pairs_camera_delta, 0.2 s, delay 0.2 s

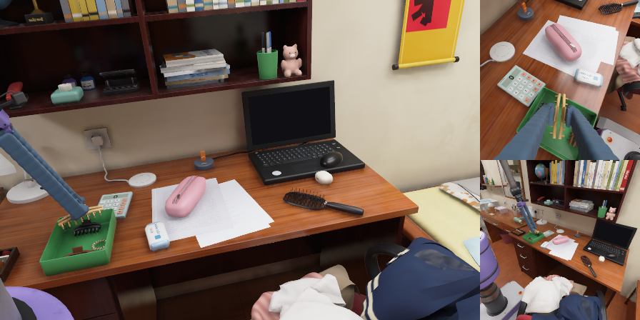R -444 121 937, 38 73 57, 54 33 -78, 27. Camera 621, -7 -90 -44

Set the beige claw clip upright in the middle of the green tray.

position x=-23 y=+21 z=+3 rotation rx=-0.5 ry=-2.2 rz=+0.0 grip=-1
